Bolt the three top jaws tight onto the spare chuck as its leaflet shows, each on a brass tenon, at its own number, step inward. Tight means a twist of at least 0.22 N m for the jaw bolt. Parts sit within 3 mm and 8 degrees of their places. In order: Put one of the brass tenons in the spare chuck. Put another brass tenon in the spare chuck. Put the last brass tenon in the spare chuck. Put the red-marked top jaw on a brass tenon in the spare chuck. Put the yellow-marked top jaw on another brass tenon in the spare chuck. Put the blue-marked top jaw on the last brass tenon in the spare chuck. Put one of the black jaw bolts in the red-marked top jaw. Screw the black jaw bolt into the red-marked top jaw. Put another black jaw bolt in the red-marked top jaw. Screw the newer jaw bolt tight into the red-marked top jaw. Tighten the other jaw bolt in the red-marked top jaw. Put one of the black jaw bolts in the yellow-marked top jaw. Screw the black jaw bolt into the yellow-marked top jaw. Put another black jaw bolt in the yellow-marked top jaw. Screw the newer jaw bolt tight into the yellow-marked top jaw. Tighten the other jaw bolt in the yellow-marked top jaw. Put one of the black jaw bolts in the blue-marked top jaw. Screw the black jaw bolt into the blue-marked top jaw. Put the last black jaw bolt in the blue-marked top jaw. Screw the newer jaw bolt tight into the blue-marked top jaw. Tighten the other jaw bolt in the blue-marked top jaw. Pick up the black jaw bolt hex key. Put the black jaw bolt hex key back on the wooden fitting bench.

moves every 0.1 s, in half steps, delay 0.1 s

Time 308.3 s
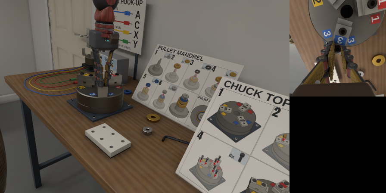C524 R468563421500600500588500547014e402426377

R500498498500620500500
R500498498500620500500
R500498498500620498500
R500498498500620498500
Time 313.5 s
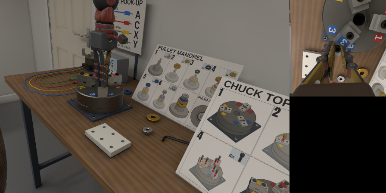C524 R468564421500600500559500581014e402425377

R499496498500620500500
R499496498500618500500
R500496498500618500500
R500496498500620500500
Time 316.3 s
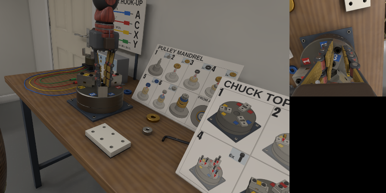C524 R468563421500600500428500430022e402425376

R499498498500382500500
R497498497500382500500
R497498497500380500500
R496498499500380500500
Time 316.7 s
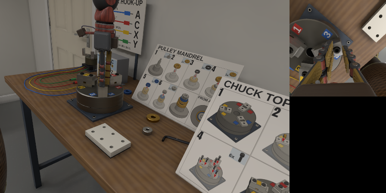C524 R468563421500600500520500402022e402425376

R498498500500380500500
R498498500500380500500
R498498500500382500500
R498498500500382500500
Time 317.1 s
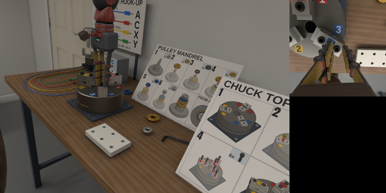C524 R468563421500600500584500445022e402425376

R498496500500380500500
R498496500500380500500
R498496501500380500500
R498496500500380500500
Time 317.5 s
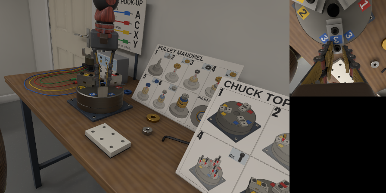C524 R468563421500600500595500531022e402426377

R496496499500382500478
R496496499500382500500
R496496499502388500500
R498496500502430500500
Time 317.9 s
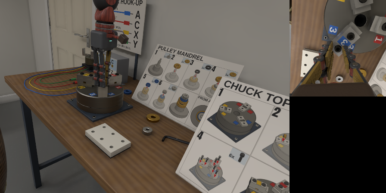C524 R468563421500600500525500597020e402426377

R499498498500476500500
hold
hold
hold
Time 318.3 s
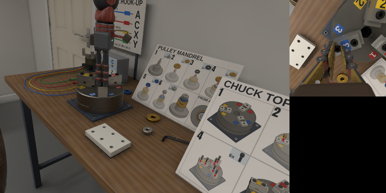C524 R468563421500600500504500600014e402426377

hold
R499498498500550500500
R499498496500600498500
R499498496500618498500
R499498496498620500500
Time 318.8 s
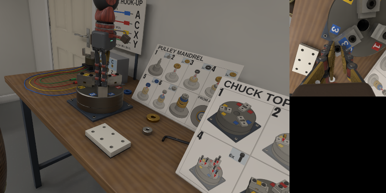C524 R468563421500600501549499587014e402425376

R499498498498622500500
R499498496500620500500
R499498496500620500500
R501498496500620500500
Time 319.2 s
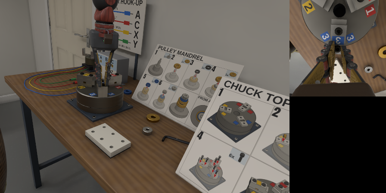C524 R467563421500600500596500527014e402425376

R501498496498620500500
R501498496498620500500
R501498496500620500500
R501498496500620498500
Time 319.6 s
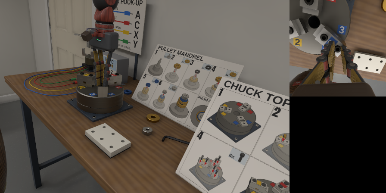C524 R467563421500600500574500433014e402426376

R501498496499620498500
R501498496498620500500
R501498494498622500500
R501498494498622500500
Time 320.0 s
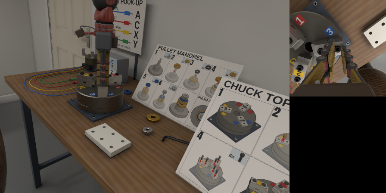C524 R467564421500600500505500400014e402426377

R499498494499622498500
R499498496500620498500
R499498498500620498500
R499498496498620500500
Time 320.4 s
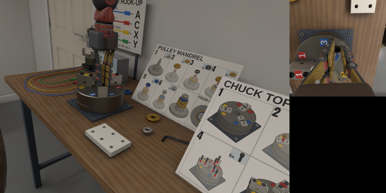C524 R467564421500600500425500434014e402425376

R499498496498620500500
R499498496500622500512
R501498496500622500500
R501498496498612500500
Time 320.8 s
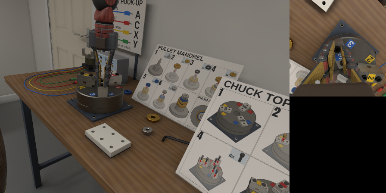C524 R467564421500600501401500517014e402426376

R501498496498570500500
R499498496499526498500
hold
R496498499500502500500
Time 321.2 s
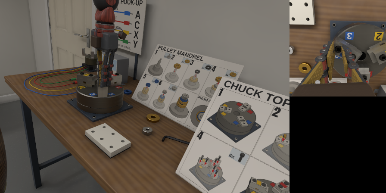C524 R468563421500600500424500565020e402426376

hold
hold
R499482498500488500500
R508468494500472500500
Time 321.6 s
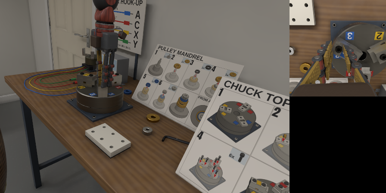C524 R468563421500600500425500566026e402426377

R542470479500454500500
R577484463500438500500
R602500455500428500500
R609506450500424500500
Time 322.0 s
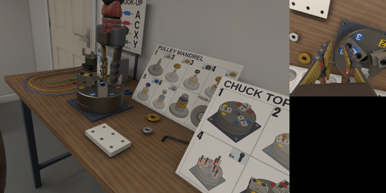C524 R476559417500600500408500538026e405426375

R609508448500422500500
R607506448500420498500
R607508450500420498500
R607508450500420498500
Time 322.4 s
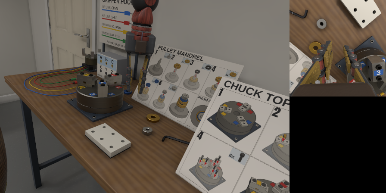C524 R501561406499600500402499481026e421433373

R607510450500420498500
R607514450501420496500
R602528453501422496500
R590542458499428496500
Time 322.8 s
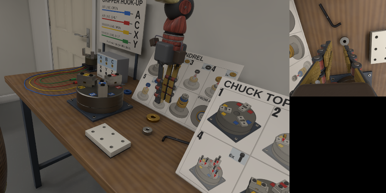C524 R525564396499600501430500429026e437444370

R565558468499448498500
R540562481499470498500
R516552492501486496500
R505532497501496496500
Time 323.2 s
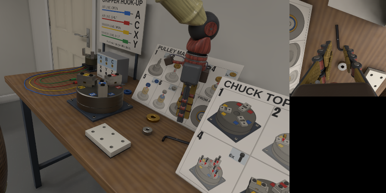C524 R541576389498600500463499407026e450458369

R498514500
hold
hold
hold
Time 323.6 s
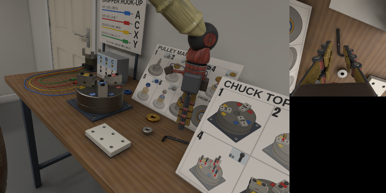C524 R542581389500600500465500406026e451461369

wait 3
R496496499
hold
hold
R494510499500500500492
R494526499
R494546499
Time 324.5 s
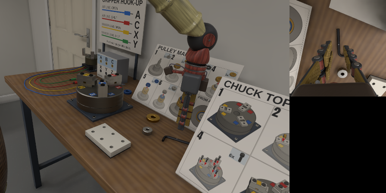C524 R542582389500600500465500406026e451461369

R494554499
R494544499
R496524499500502498500
R497508497
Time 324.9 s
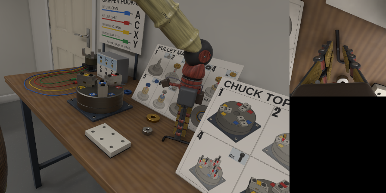C524 R541593389499600500465500406019e454467369

hold
R498496500
hold
hold
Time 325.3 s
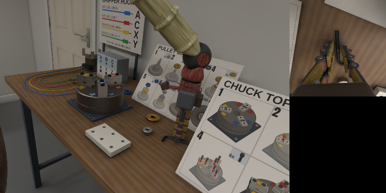C524 R541595389500600500464500407018e455468369

R498498500
R499500498
R499500498
R498500500
R496500499
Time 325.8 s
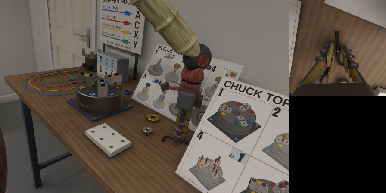C524 R541595389500600500464500407018e455468369

R496502499
hold
R498496500
hold
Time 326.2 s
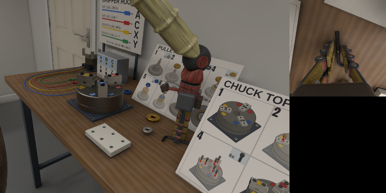C524 R541596389500600500464500407018e455469370

hold
R496496499
hold
hold
R496496499500500500482
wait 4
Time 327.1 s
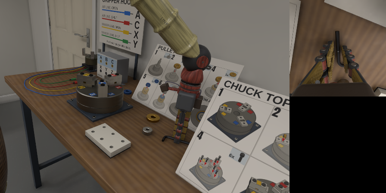C524 R541596389500600500464500407013e455469370

hold
hold
hold
hold
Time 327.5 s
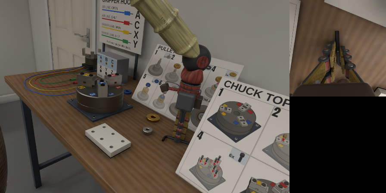C524 R541596389500600500464500407008e455469370

hold
R499478498
R498454500
R496422501
R490402506500498500500
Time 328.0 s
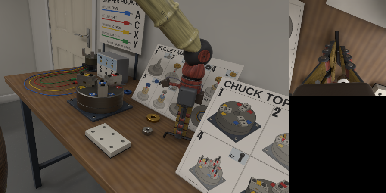C524 R541588389500600500464500407008e452463369

R486384515500496500500
R477380525500492502500
R462392546500480502500
R445416567500468502500
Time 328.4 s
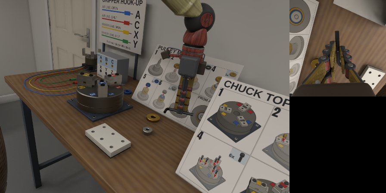C524 R537567393501600500469501405008e446453369

R429448582500462502500
R415478587500460502500
R403494577500460502500
R394496563502460500500
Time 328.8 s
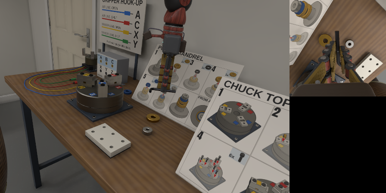C524 R521558410500600499496499400008e434443376

R385494548502462500500
R378494538501462502500
R375496532500460502500
R376496528500460502500
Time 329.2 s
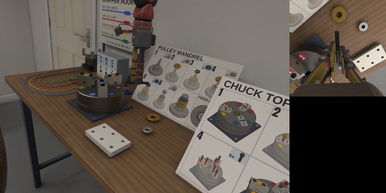C524 R496558421501600500525500403008e419434379

R375496523500462502500
R376496519501462502500
R379496516501462502500
R384498513499464504500
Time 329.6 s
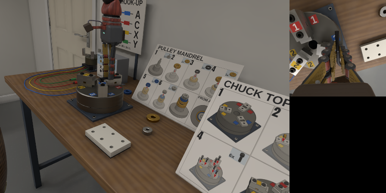C524 R467558426501600500555499417008e399424377

R400500513500470502500
R421504512500476502500
R449510508501482502500
R470514503501488502500
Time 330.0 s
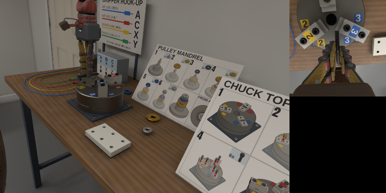C524 R449560429501600500570499429008e391421376

R488508499
hold
hold
hold
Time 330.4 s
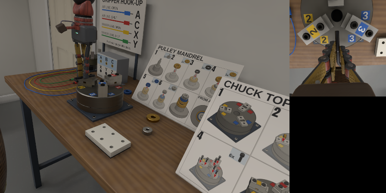C524 R448561429500600500572500430008e390422376

hold
hold
hold
R499498498
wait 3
R497510495500498500500
R496526493
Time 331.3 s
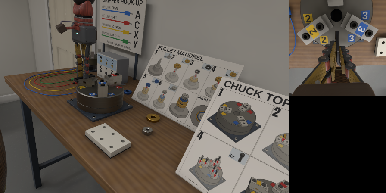C524 R448561428500600500572500430008e390422376

R497542495
R499548498500500500500
R499540498
R499526498
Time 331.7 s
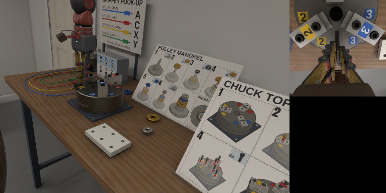C524 R448571428500600500572500431008e396426380

R498508500
R496500499
hold
hold
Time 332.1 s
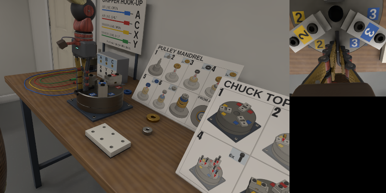C524 R448574428500600500572500431008e396426381

hold
R499500498
R499504498
R499504498
R498504500
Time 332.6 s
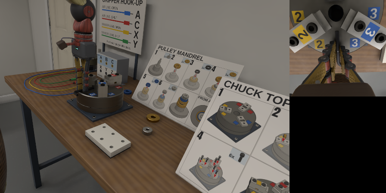C524 R448575428500600500572500431008e397427381

R498504500
R499496498
hold
R498496500
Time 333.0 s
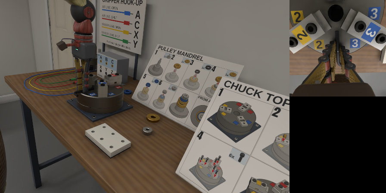C524 R448575428500600500572500431008e397427381

hold
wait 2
R499496498500500500520
hold
R498496500
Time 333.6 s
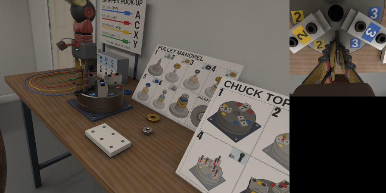C524 R448575428500600500572500431008e397427381

hold
hold
hold
hold
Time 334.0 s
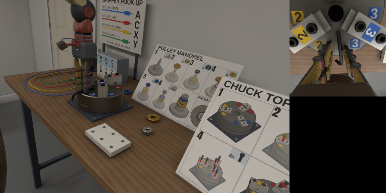C524 R448575428500600500572500431028e397427381

hold
hold
hold
hold
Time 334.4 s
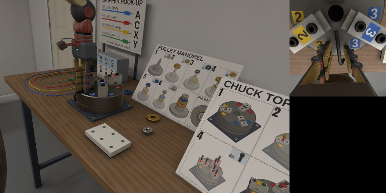C524 R448575428500600500572500431028e397427381

hold
R493488494
R489482487
R478482478
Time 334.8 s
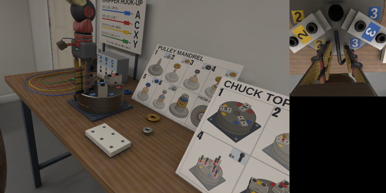C524 R447574428500600500572500431028e396427381

R470488470
R473492475
R483496484
R491498494
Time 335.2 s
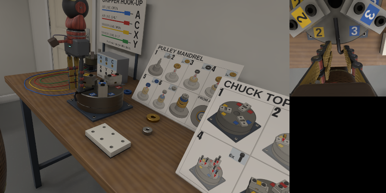C524 R442572422500600500572500431028e392424376

hold
hold
hold
R495504486500492500500
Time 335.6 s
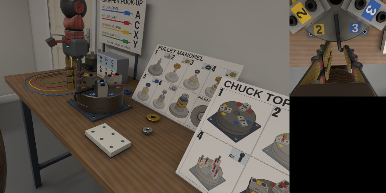C524 R442572422500600500572500431028e391424376

R491512477500486500500
R492518482500490500500
R496516491500496500472
R499512498
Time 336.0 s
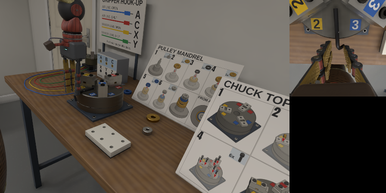C524 R441575419500600500577500436028e392424376

hold
R499500498
hold
hold
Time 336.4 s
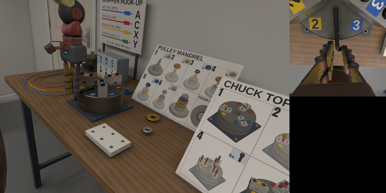C524 R441577419500600500577500436014e393425377

hold
hold
hold
R498478500
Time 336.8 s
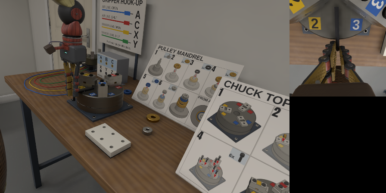C524 R441577419500600500577500436007e393425377

R498458500
R499430498
R498412500
R504412515500508500500
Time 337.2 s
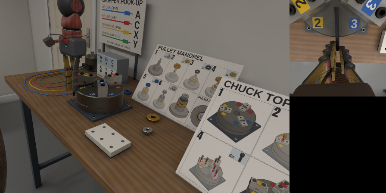C524 R441569419500600500577500436007e388422373

R510428537500520500500
R521460565500534500500
R527486583500546500500
R529498585500546500500
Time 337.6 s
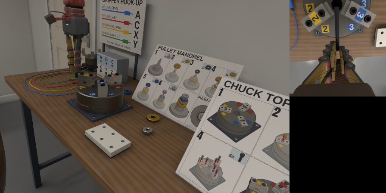C524 R443554426500600500567500426007e385418371

R523498574502540500500
R515500549502530499500
R508502529502520499500
R502500511502510499500
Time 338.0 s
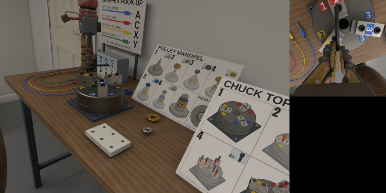C524 R448555443500600499542499409007e391422381

hold
hold
R498498500
hold
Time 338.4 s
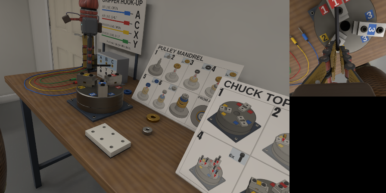C524 R448555444500600500538500408007e392423382

hold
hold
hold
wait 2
R502500499
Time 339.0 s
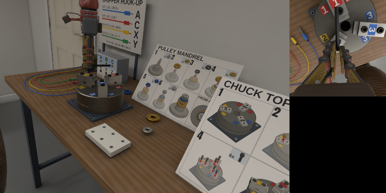C524 R448555444500600500538500408007e392423383

R506502499
R508504500
R508504502
R506504501
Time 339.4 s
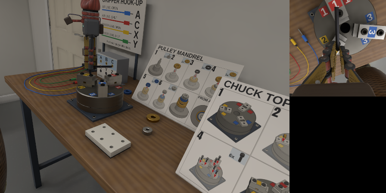C524 R450557445500600500538500408007e393424383

R502504500
R499502498
R499502498500494498500
R499502498
